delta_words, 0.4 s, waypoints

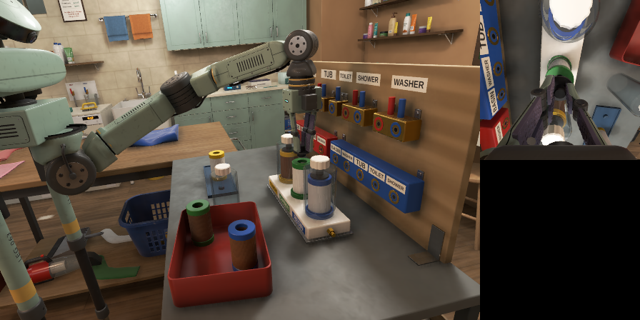R 145 244 727, -1 100 0, -95 0 -30, 16. Base. Camera 435, -3 35 94, 100 9 0

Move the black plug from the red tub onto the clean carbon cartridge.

R right 1 down 11 near 1 tipaway 0 close 16 B500500500
